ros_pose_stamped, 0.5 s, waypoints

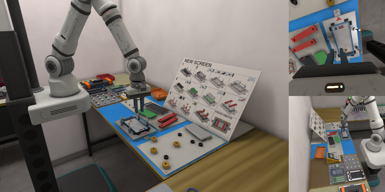R 326 -354 907, 0 0 -100, -98 18 0, 18. Base. Camera -90 -1068 1305, 49 79 -37, 84 -54 -3
pose: {position: {x: 0.3257, y: -0.3538, z: 0.9073}, orientation: {x: 0.639, y: -0.769, z: 0.001, w: 0.000}}
gripper: {position: 0.0185}
base: {forward: 0.0000, left: 0.0000, turn_left: 0.000}

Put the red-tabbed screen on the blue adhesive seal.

pose: {position: {x: 0.4061, y: -0.3425, z: 0.9078}, orientation: {x: 0.382, y: -0.924, z: -0.001, w: 0.000}}
base: {forward: 0.0001, left: 0.0000, turn_left: 0.000}
